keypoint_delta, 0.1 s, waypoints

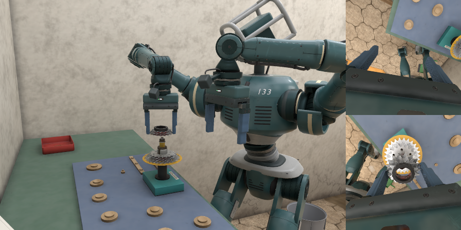R -38 240 921, 0 100 0, -100 0 -3, 74. L 130 189 699, -1 100 0, -51 -1 86, 110. Base. Camera 445, 0 20 98, 100 0 0

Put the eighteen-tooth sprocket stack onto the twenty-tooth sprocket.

R503540499492499498512501498 L500500500499499501499500501 B500500500
